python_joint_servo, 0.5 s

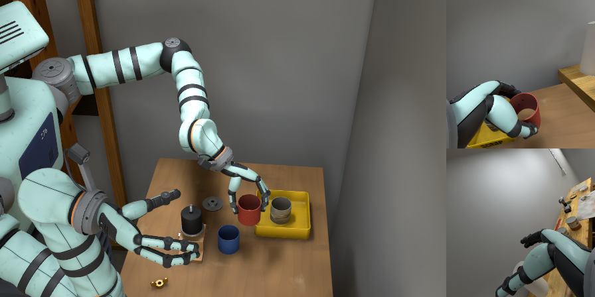R joints 60 24 28 135 64 -146 150, 475 -348 461, 92 38 -7, 37 -92 -13, 81, tips 13 -10 103, 18 89 104, 3 90 105. L joints 95 45 -86 103 67 -68 138, 558 2 155, 13 -48 -87, -97 -25 -1, 47, tips 13 -10 104, 20 -69 106, 5 -70 105. Torso joints 275. Base. Camera 578 -835 965, -7 79 -61, 100 9 -1
right.servo_j([1.052, 0.427, 0.497, 2.351, 1.112, -2.542, 2.619])
right.gripper.move(0.081)
right.move_thumb(0.013, -0.010, 0.103)
right.move_index(0.018, 0.089, 0.104)
right.move_middle(0.003, 0.090, 0.105)
left.servo_j([1.651, 0.792, -1.497, 1.802, 1.165, -1.188, 2.411])
left.gripper.move(0.047)
left.move_thumb(0.013, -0.010, 0.104)
left.move_index(0.020, -0.069, 0.106)
left.move_middle(0.005, -0.070, 0.105)
torso.move(0.275)
base.move(0.000, 0.000, 0.000)

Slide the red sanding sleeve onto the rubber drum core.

right.servo_j([1.042, 0.428, 0.493, 2.350, 1.103, -2.528, 2.614])
left.servo_j([1.662, 1.014, -1.454, 2.222, 1.181, -1.179, 2.390])
left.gripper.move(0.033)
left.move_thumb(0.014, -0.020, 0.103)
left.move_index(0.020, -0.063, 0.105)
left.move_middle(0.005, -0.064, 0.104)
torso.move(0.277)
